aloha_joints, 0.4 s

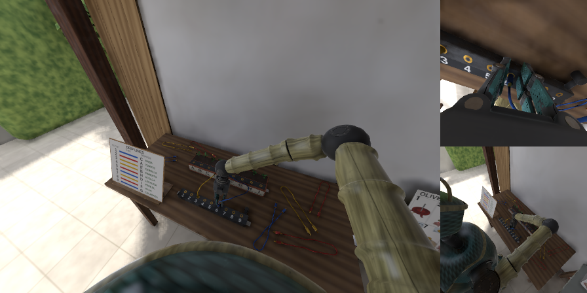R joints 94 -1 54 97 -73 -54 -100, 523 200 61, -24 -2 -97, 12 -99 -1, 24. Torso joints 807. Base. Head 23 42. Camera 128 32 863, 69 29 -66, 39 -92 0
[1.643, -0.015, 0.940, 1.701, -1.276, -0.946, -1.749, 0.21, 0.807, 0.000, 0.000, 0.000, 0.399, 0.727]

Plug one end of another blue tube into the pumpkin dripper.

[1.647, -0.015, 0.943, 1.702, -1.271, -0.950, -1.753, 0.21, 0.807, 0.000, 0.000, 0.000, 0.399, 0.727]
